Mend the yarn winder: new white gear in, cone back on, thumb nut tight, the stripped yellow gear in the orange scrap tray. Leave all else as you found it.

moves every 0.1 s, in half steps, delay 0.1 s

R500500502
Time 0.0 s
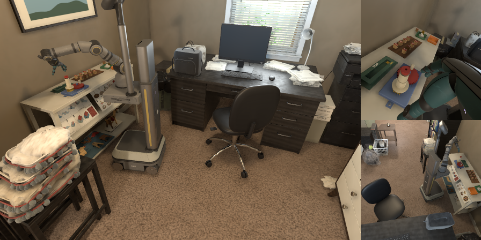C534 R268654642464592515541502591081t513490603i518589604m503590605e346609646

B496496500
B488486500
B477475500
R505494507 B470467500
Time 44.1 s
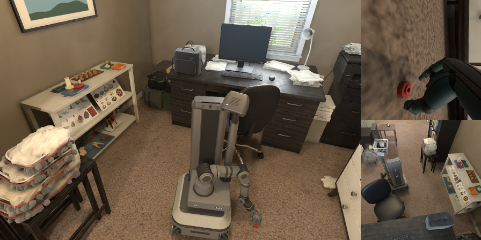C534 R647904489497585447600500494031t513510604i513569605m505537563e605785511

R499526494
hold
hold
R500500500
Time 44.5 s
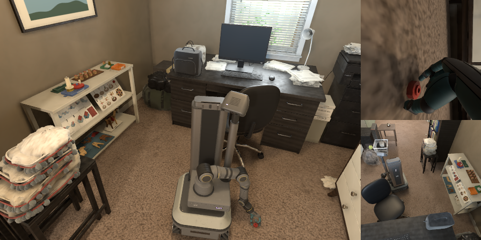C534 R647908488497585447600500494031t513510604i513569605m505537563e605791510

hold
Rt500504500i500497500
Rt500509500i500492500
Rt500513500i500488500
Rt500511500i500488500
Rt500502500i500496500
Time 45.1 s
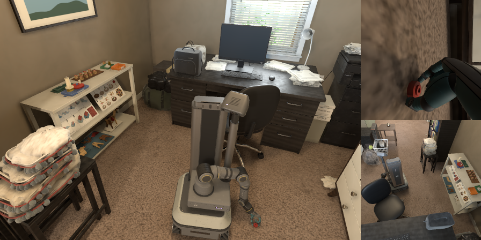C534 R646909488497585447600500494019t513517605i513562606m505537562e604791510

Rt500503499i500495499m500500499
Rt501507498i501492498m500500497
Ri501493498
Rt500509498i501491498m500500497
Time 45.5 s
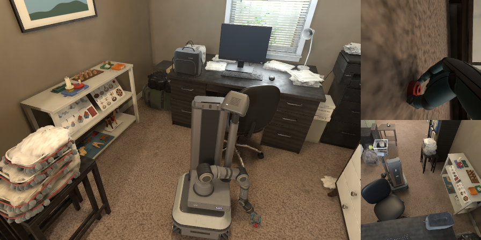C534 R647909488497585447600500494015t513520604i513558606m505537561e604791510

Rm500500497
R500494502
R500476502m500500497
R500452500502502500500
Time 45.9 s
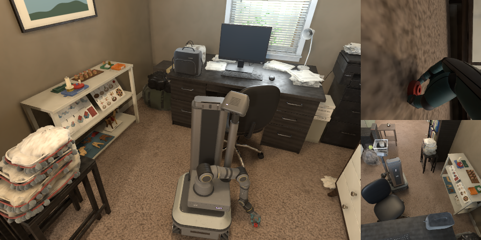C534 R647908488497585447600500494015t513520604i513558605m505537557e605791510

R499418496508512497500
R501392494517522493500m500500498
R504368487528536483500
R505356479535548478500
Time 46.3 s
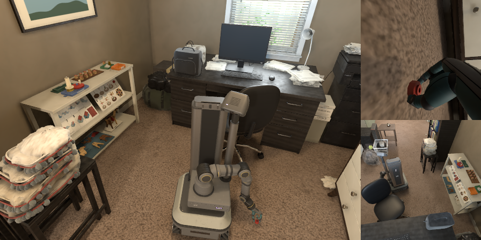C534 R647894488495588453599498486015t513520604i513558605m505537555e606778508

R505352469540558471500m500501498
R504358463543562466500
R505364457544564460500
R504370455544564458500
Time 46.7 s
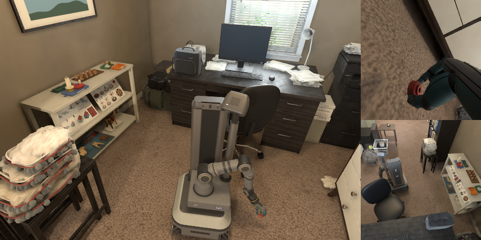C534 R648868483501597477587488452015t513520604i513558605m505538553e601753499

R504374455543562456500
R503376457541560455500
R503374457541560453500
R503372457540558451500
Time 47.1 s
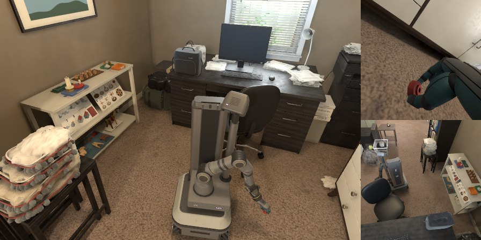C534 R649846476523597499558485420015t512520604i513558605m505538552e589736491

R504366455538554449500
R503366455536550447500
R503370457530544448500
R504382463523536454500
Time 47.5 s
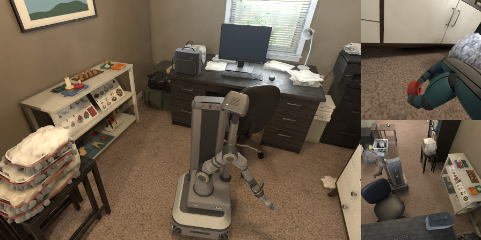C534 R651822469554584507524493403015t512520604i513558605m505538552e573723490

R505398469516528461500
R504414473511520470500
R503432479506514477500
R501450484503508483500
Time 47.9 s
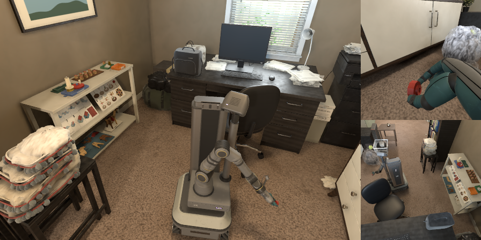C534 R652804463573569504506500400015t512520604i513558605m505538552e562717494

R501470492
R499486496499502496500
hold
hold
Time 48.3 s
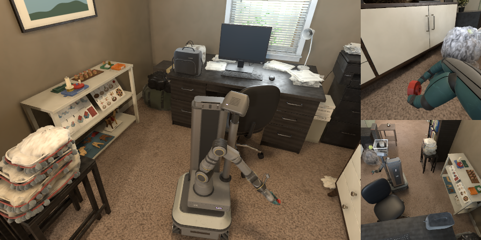C534 R653798462577564503503500400015t512520604i513558605m505538552e558716495

hold
R500498498
R500490498e502490502
R500480498e502480502
R498468500e502466502
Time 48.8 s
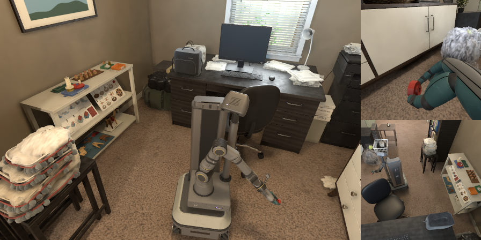C534 R653798461576564502503500400015t512520604i513558605m505538552e559716495

R498458500e502458500
R498448500e498450502
R500438500e494446503
R500436500e493446505
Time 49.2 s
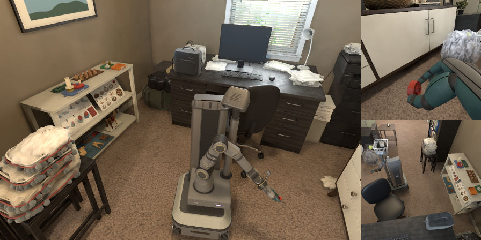C534 R653790462577564502503500400015t512520604i513558605m505538552e559709496

R500440500e494448503
R498446500e498450500
R498448498e500450500
R498450498e502450500
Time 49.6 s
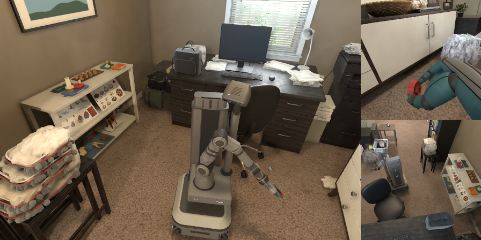C534 R653780462576564502503500400015t512520604i513558605m505538552e558699496

R500450498e502450500
R500450500e502450500
R500448500e500450500
R498448500e500450500
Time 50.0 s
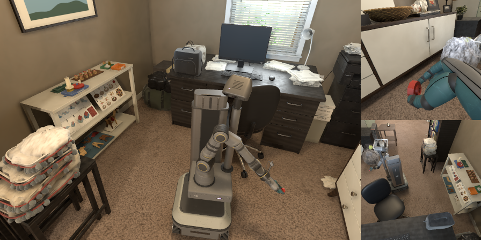C534 R653771462576564502503500400015t512520604i513558605m505538552e558690496

R498448498e498450500
R498450498e500450500
R498448498e500450500
R500448500e500448500
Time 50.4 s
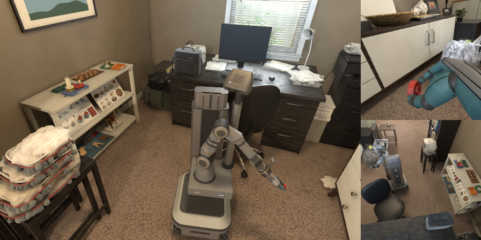C534 R653762462577564502503500400015t512520604i513558605m505538552e558681496

R500450498e502450498
R500450500e502450500
R498448498e500450500
R498446500e498448500
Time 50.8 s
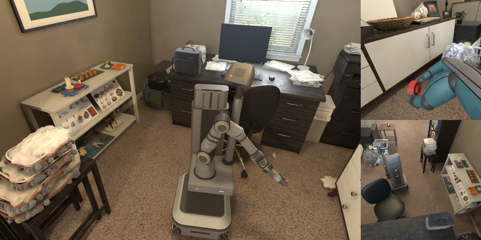C534 R653753462576564502503500400015t512520604i513558605m505538552e558672496

R498448498e500450500
R498450500e500450500
R498450500e500450500
R498452498e502450500
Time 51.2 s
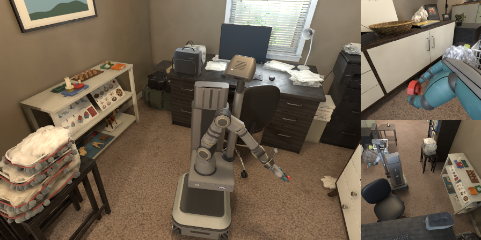C534 R653744462576564502503500400015t512520604i513558605m505538552e558663496

R500456498e506452497
R500466498e509458494
R498478498e507472495
hold
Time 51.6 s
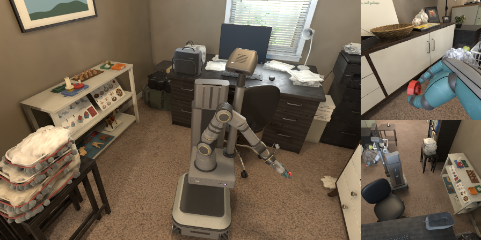C534 R653737462577564502503500400015t512520604i513558605m505538552e558655496

R498496500
hold
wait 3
R498492498e500494500
R498482498e500484500
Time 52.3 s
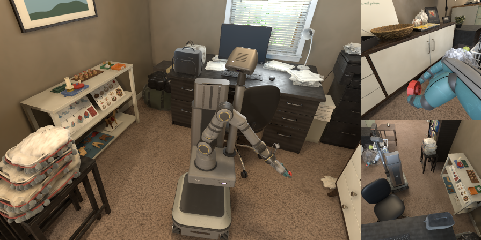C534 R653736462577564502503500400015t512520604i513558605m505538552e559653495

R498468498e500470500
R498458498e500460500
R498448500e498452502
R498440500e494448503
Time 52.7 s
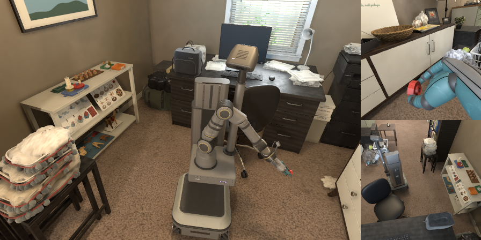C534 R653732462577564502503500400015t512520604i513558605m505538552e559649495

R500436500e493446505
R500440498e494448503
R500446498e498450502
R498450498e500452500
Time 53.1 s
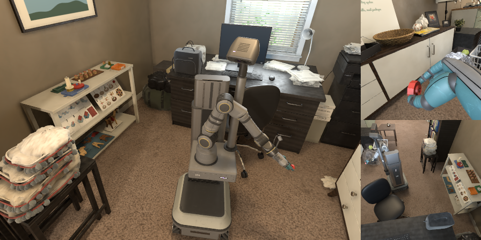C534 R653721462576564502503500400015t512520604i513558605m505538552e558640496

R498450498e500450500
R498448498e498450500
R498448498e500450500
R498448500e498450500
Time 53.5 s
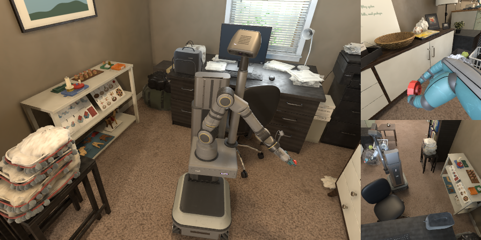C534 R653712462576564502503500400015t512520604i513558605m505538552e558631496

R498450500e500450500
R498452498e502450500
R498450498e502450500
R498448498e500450500
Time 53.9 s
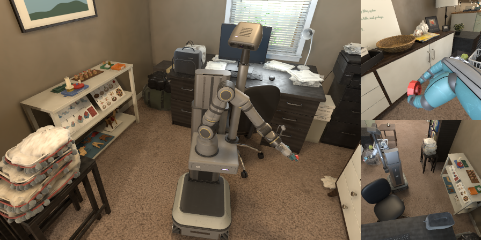C534 R653704462577564502503500400015t512520604i513558605m505538552e558622496

R498450498e500450498
R498448498e500450500
R498448498e500450500
R498446500e500450500
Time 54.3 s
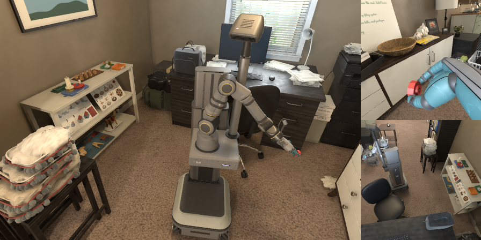C534 R653695462576564502503500400015t512520604i513558605m505538552e558613496

R498448500e500450500
R498450498e502450500
R498450498e502450500
R498452498e504450497
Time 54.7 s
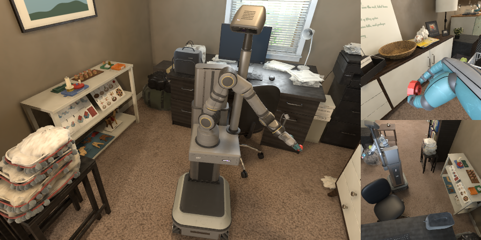C534 R653686462577564502503500400015t512520604i513558605m505538552e558604496

R498458498e507452495
R498470498e508462497
R498482500e506478497
hold
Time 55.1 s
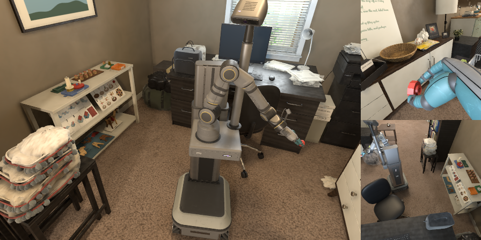C534 R653678462577564502503500400015t512520604i513558605m505538552e559596496

hold
hold
hold
B500499499
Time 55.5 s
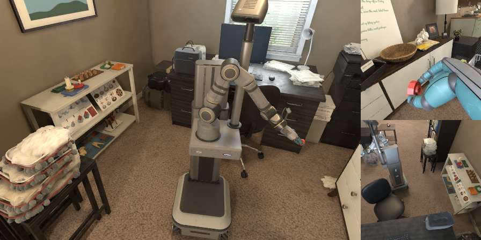C534 R653678462576564502503500400015t512520604i513558605m505538552e559595495

B500495495
B500490490
B500484485
B500478480
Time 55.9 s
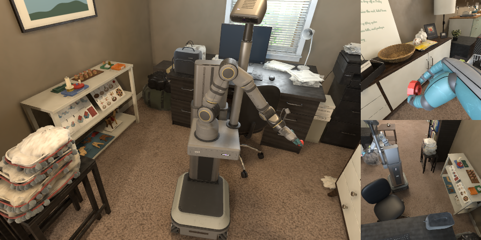C534 R649677460577564501501500400015t512520604i513558605m505538552e557594495

R498498498 B500473475
B500468470
B500464466
B499459461
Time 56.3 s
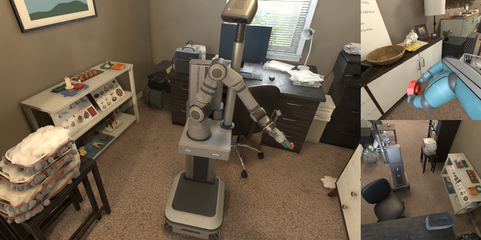C534 R633677454576564495494500400015t512520604i513558605m505538552e545594496

B499454457
B499449452
B499445449
B498442445
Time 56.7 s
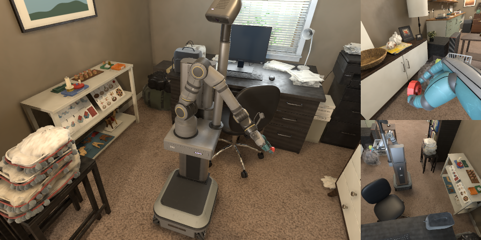C534 R606677447575564486481500402015t512520604i513558605m505538552e524594499

B498438442
B497435438
B497431435
B497429433
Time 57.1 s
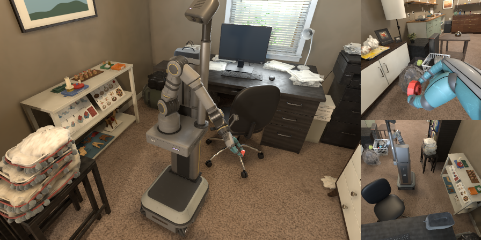C534 R568677442572564473465500406015t512520604i513558605m505538552e497594508

B497427431
B497425429
B496423427
B496422426
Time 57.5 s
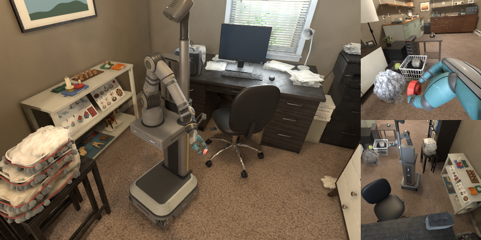C534 R523677445565564460447500415015t512520604i513558605m505538552e467594523

B496421426
B496420425
B496420425
B496421425
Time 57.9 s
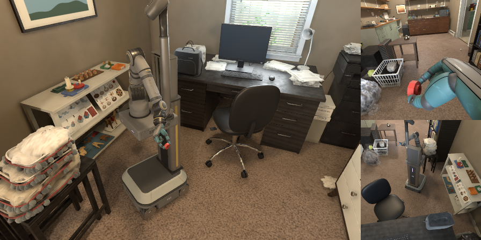C534 R476677458555564447431500428015t512520604i513558605m505538552e438594546

B496422426
B496422426
B497423428
B497425429
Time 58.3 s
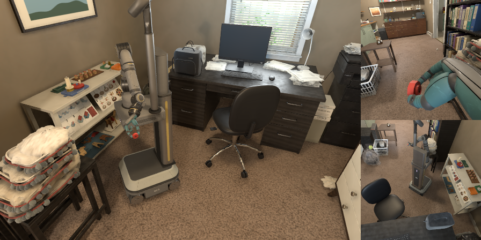C534 R434677481543564436417500444015t512520604i513558605m505538552e415595575

B497427431
B497430433
B497433437
B497436439
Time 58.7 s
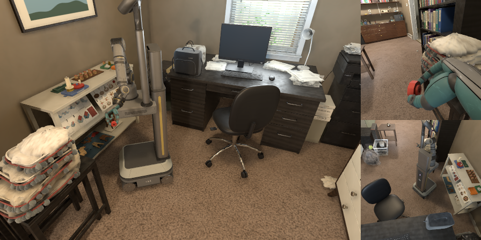C534 R400677509529564429408500461015t512520604i513558605m505538552e400595605

B498439442
B498442446
B499446450
B499450454
